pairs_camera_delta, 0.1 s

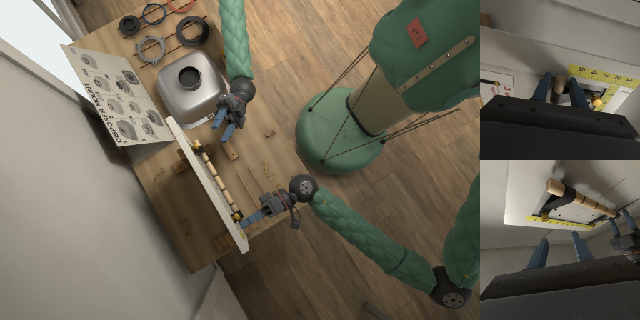R -59 -82 949, -32 73 -60, 42 68 60, 46. L 12 190 943, -86 50 -7, -1 -16 -99, 36. Base. Camera 1261, -1 -16 -99

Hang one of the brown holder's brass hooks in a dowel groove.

R: position x=+0 y=+0 z=+0 | L: position x=+8 y=-5 z=+1 rotation rx=+0.0 ry=+0.1 rz=+0.1 | base forward=+0 left=+0 turn_left=+0.0
